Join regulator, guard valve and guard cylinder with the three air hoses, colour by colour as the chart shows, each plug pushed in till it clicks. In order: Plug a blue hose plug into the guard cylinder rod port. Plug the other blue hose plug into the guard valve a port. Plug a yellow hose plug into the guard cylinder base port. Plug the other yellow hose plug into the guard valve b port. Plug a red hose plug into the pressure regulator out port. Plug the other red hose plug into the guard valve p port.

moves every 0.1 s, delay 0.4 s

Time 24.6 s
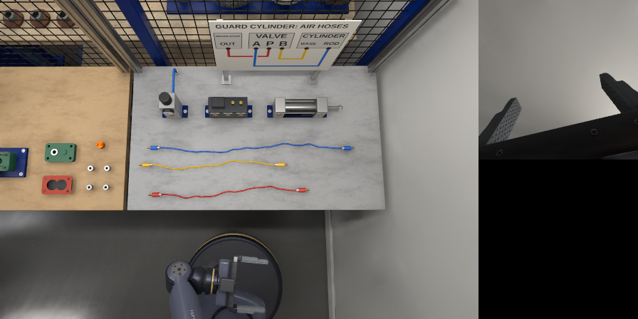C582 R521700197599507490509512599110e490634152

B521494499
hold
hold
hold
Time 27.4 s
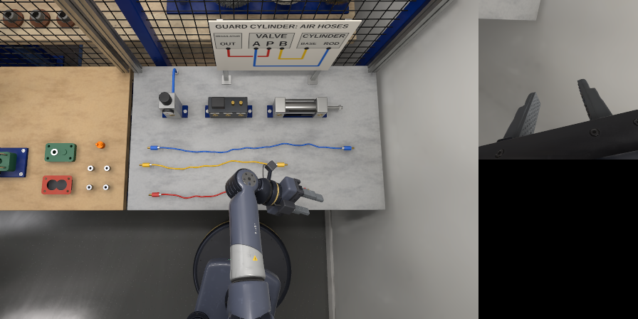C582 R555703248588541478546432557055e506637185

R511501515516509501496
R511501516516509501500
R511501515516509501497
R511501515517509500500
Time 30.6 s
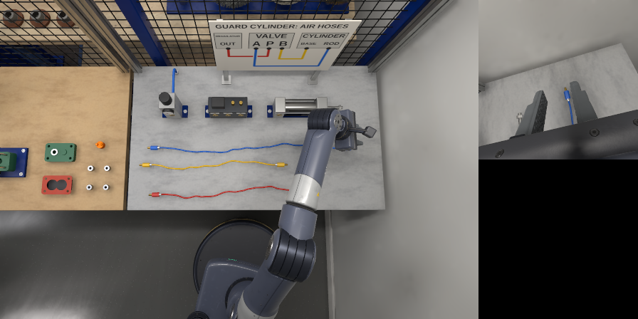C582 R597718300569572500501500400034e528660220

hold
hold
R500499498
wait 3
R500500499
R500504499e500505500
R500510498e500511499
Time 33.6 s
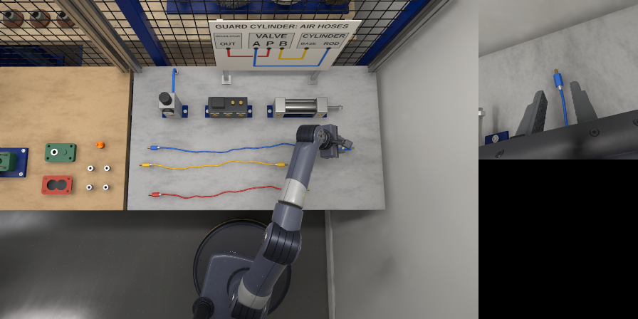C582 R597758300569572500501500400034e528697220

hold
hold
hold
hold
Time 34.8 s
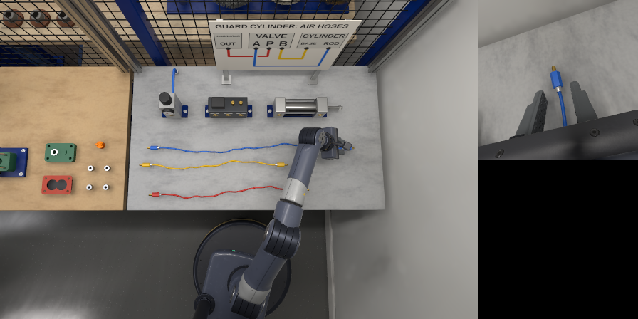C582 R603771300569572500501500400034e532711222

R506511499
R503506499
hold
hold
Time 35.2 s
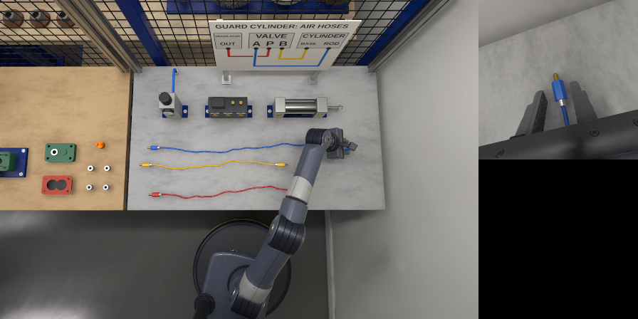C582 R609776301569572501501500400034e535714224

R500499499500500500466
hold
hold
hold
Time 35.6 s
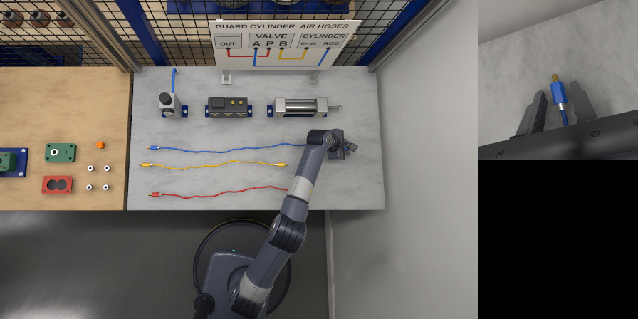C582 R610779301569572501501500400034e536715225

hold
hold
hold
hold
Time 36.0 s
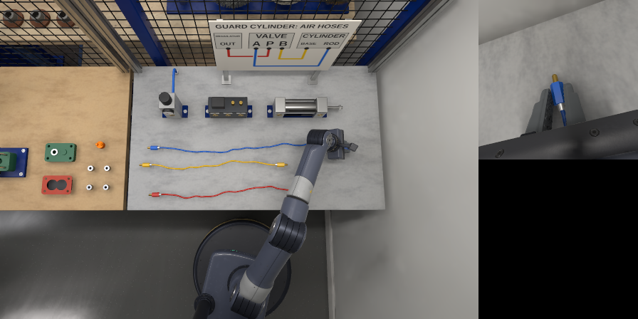C582 R610779301569572501501500400016e536715225

R498491501500497500500
R496483503500494500500
R494481504500489500500
R494484504500486500500
R494485504501484500500
R493486505501482501500
R492487505500482500500
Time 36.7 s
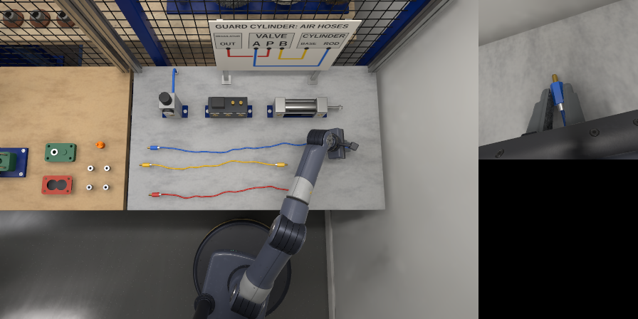C582 R609775302569572504505500400016e535713224

R491488504500482500500
R489489504500482500500
R488489504500483500500
R485490505501482501500
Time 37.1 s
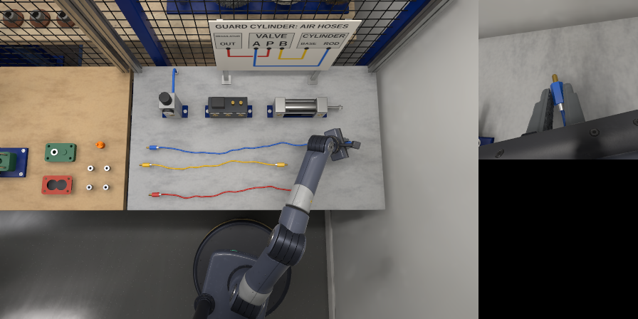C582 R606768305565572523532500405016e533704215

R484492504501482501500
R484495504500482500500
R483497504500482500500
R483498503500482501500
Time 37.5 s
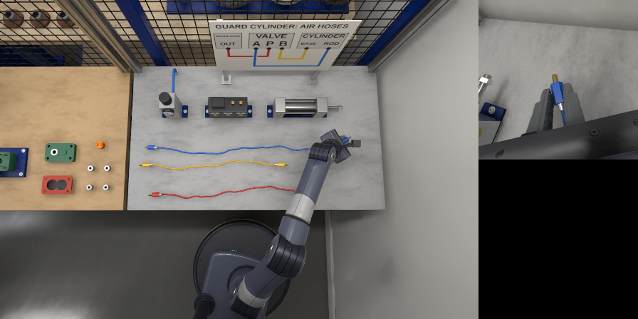C582 R602764307559572537553500415016e531700210

R482498503500482501500
R482500504500482500500
R482501505500482500500
R483503505500482500500
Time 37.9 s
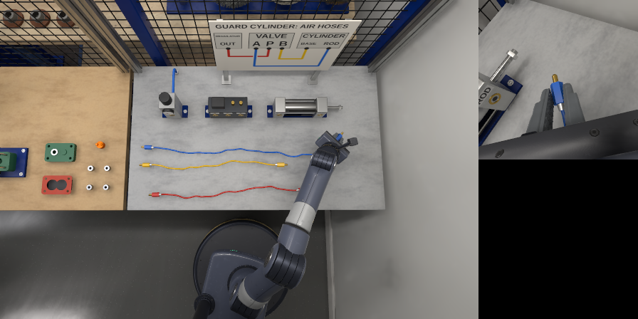C582 R593762309545572553576500435016e530695204

R484504506501482500500
R485505507501482500500
R487506507500482500500
R488507508500482500500
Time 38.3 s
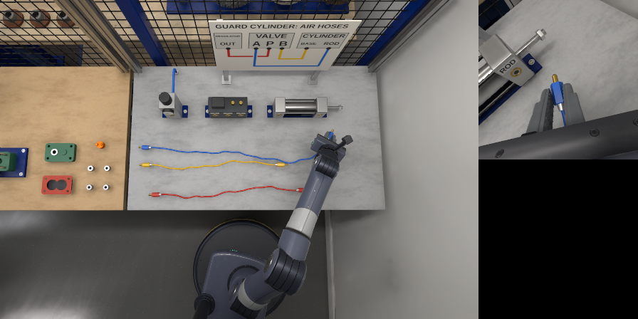C582 R586762311529572563591500458016e531695202

R491507509501484500500
R494509509501487501500
R496510509500491500500
R498506505500495500500
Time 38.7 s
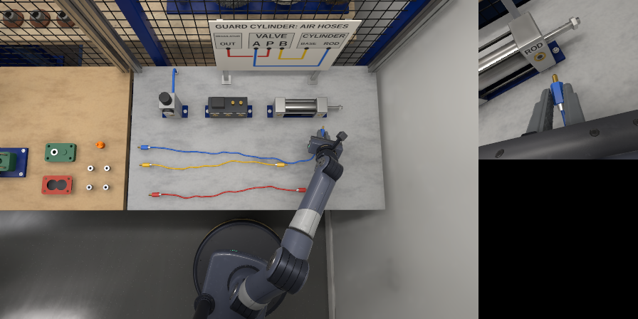C582 R580765315511572568599500484016e533697204

hold
hold
hold
R503496503
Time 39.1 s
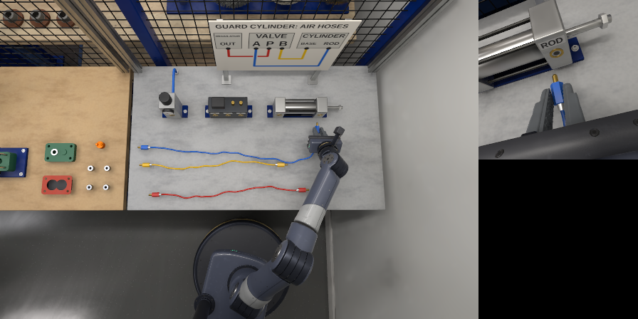C582 R577769319499572569600500501016e537700208

R507493508499501500500
R508493509
R506494509
R503496508
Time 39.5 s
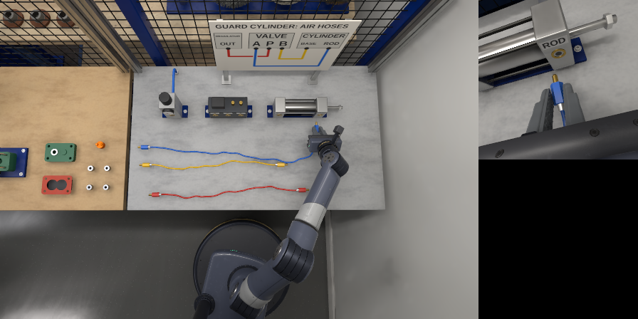C582 R577769319498572570600501502016e537701209

R500498508
R500499509500500499500
R500500511
R499498512
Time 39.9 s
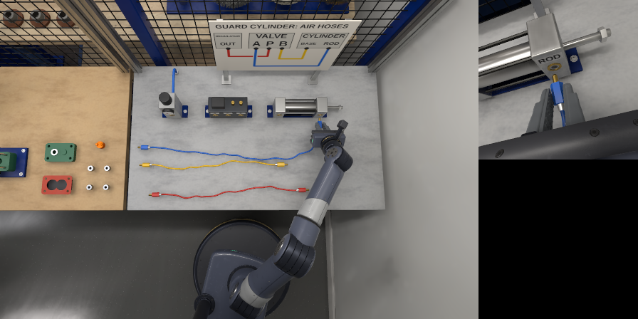C582 R580767323499573569600501501016e539704212

R499498514
R499499512
hold
hold
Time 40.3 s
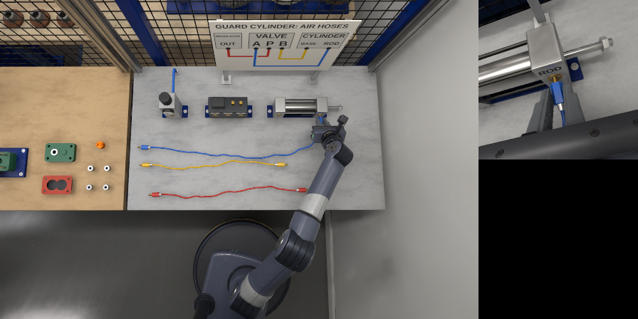C582 R580767327499573568600500501016e539707215

R499498501
R499498497
R499498496
hold
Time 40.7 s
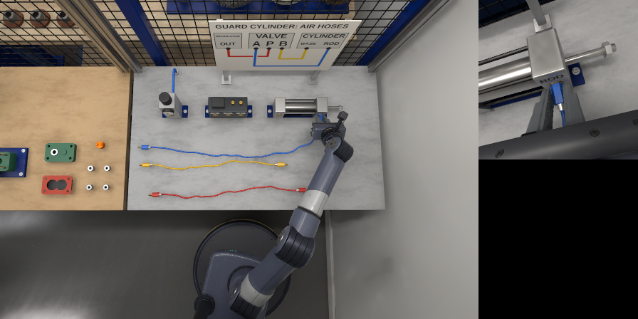C582 R580767329499574567600500501016e540708217

hold
R499498497500499501517
hold
hold
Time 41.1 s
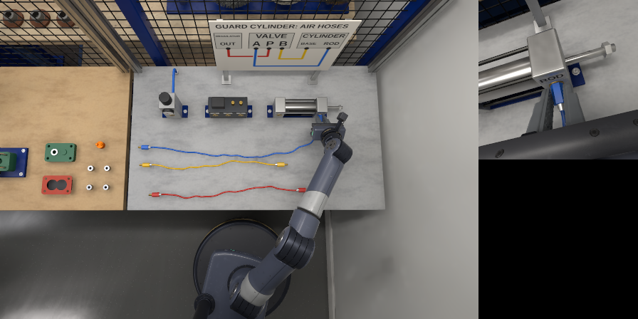C582 R580767329500573569600500501016e539707216

hold
hold
hold
hold
hold
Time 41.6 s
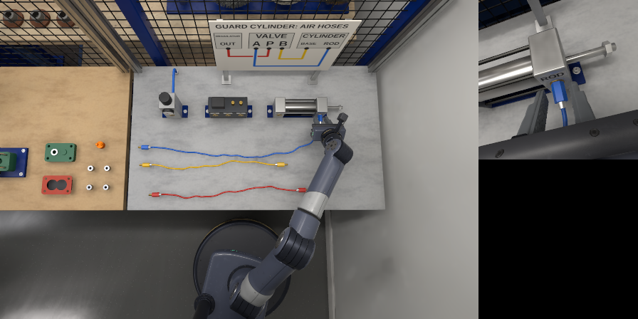C582 R580767328499573569600500502033e539707215

R500491491
R499484483
R496478478
R490478477500498500500
R475480478500494500500
R460486482499490500500
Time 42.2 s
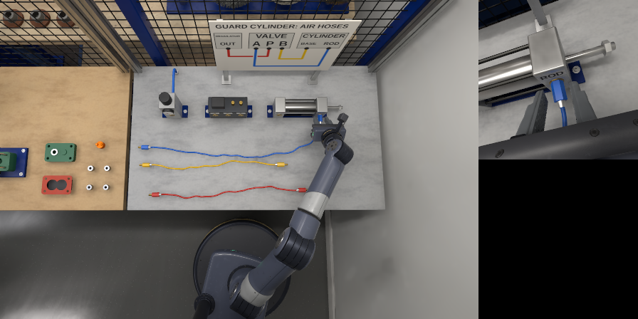C582 R580766327498573569600501502033e539706214

R449491488500487500500
R445496492500486500500
R445500494500485500500
R444500494500484500500
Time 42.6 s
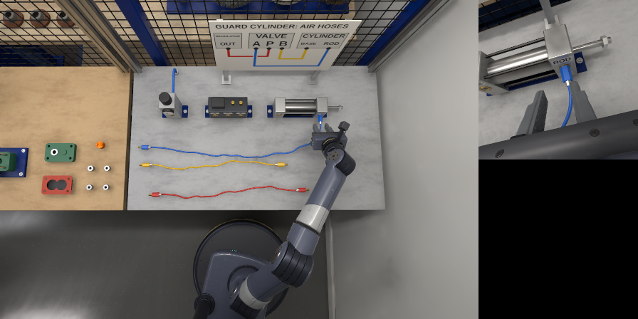C582 R573756317495573569600500507033e532696203

R446499494500484500500
R445499494500484501500
R445499494500484501500
R446499494500484500500
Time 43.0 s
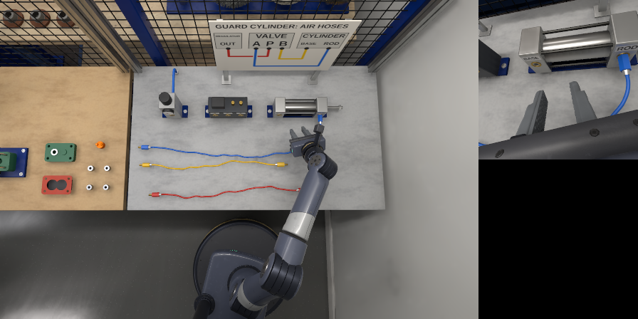C582 R549755314480573566596500529033e525691199

R446499494500485500500
R447500494500485501500
R447499493500484501500
R446499493500484501500
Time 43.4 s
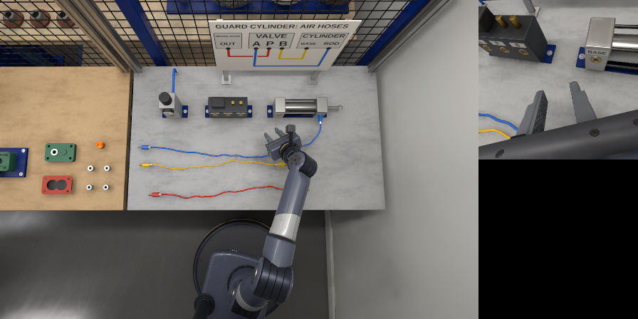C582 R524755312465573559586500551033e519690198

R447499493500485500500
R448500493500485500500
R448499493501485501500
R447499493501484501500
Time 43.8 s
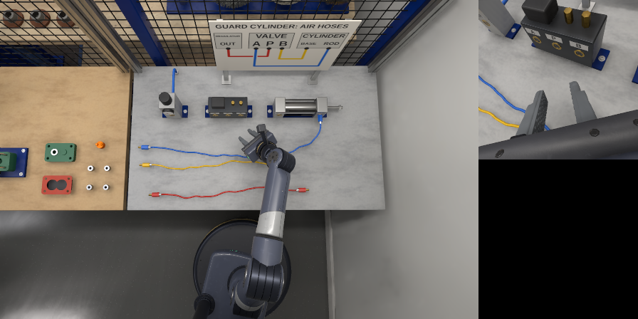C582 R500755309452573549572500570033e513690199

R448499493500484500500
R447499493500485501500
R447498493500485501500
R449499493500484500500
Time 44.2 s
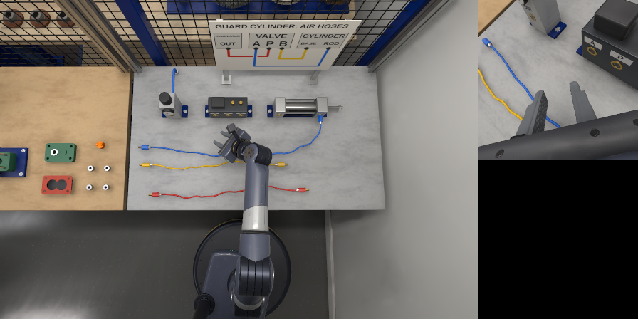C582 R476755307442572537554500584033e508691202

R448500493500484500500
R449501493500485501500
R452505493500486501500
R454510493500487501500
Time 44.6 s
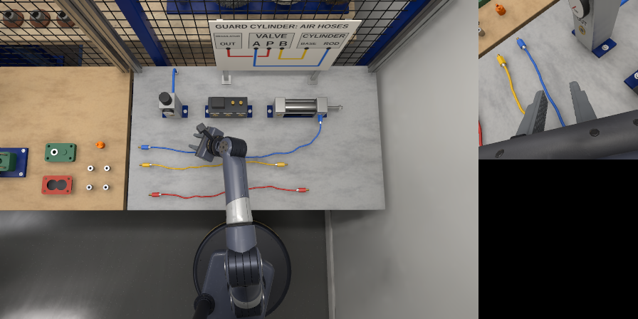C582 R452755304435572522532500595033e500695209

R462515494500490501500
R472518496501493501500
R482519498501496501500
R489518499
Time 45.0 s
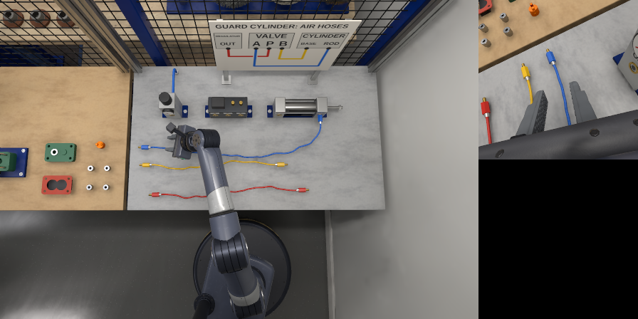C582 R430757301431572507510500599033e491703217

R496511499
R499503499500500500500
hold
hold
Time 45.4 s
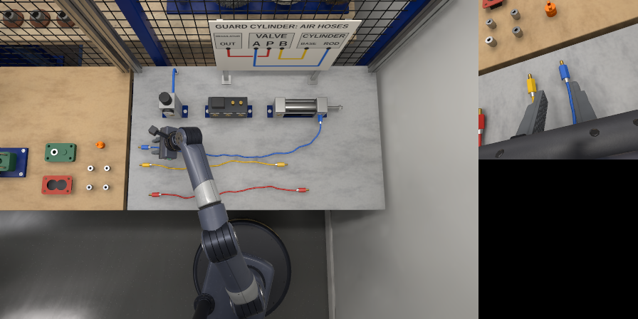C582 R419764300431572501501500600033e486707220

hold
hold
R502498499
hold
